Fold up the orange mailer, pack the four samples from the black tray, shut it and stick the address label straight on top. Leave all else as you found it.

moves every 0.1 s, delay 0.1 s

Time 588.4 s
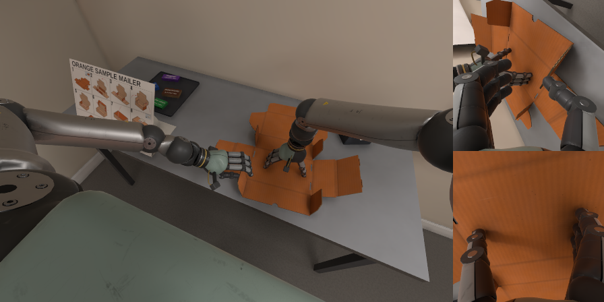C555 R559665354500600501408500539126t500424645i523574647m500574647r477575646e586552297 L512644335579561504439579498046t500531644i523467647m500467647r477467647e387568322 E524554

Rr500498501 L470505509t500506501
L467516510t500505501
L474529509t500501500
L486533504t500499500e503507501
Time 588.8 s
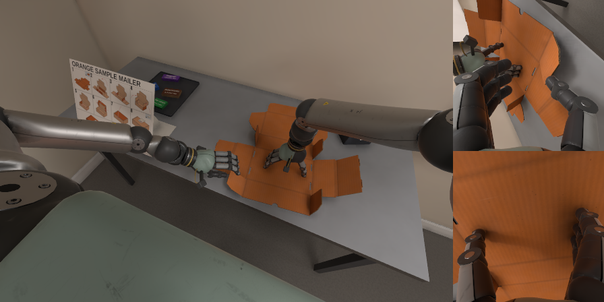C555 R559665354500600501408499539126t500424645i523574647m500574646r477575647e587552297 L500651338579561504439579497051t500536645i523467647m500467647r477467647e382566317 E524554

Rr500497500 L497530501e508510506
Rm500495502 L510519498
L521506494
Rr500497501 L527490491
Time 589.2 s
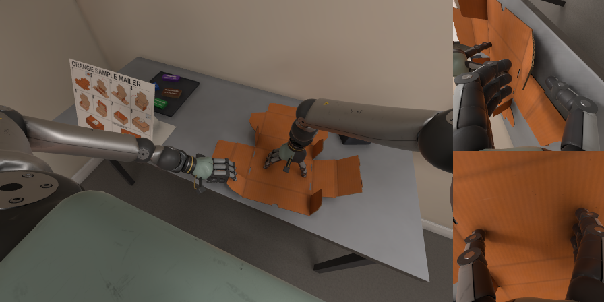C555 R559665354500600501408499539126t500424645i523574647m500574646r477575646e587552296 L501660338579561503439579497050t500535645i523467647m500467647r477467647e385570318 E524554

L530478490
L533477490
Rr500497502 L538481488
Rt500507502 L541491488
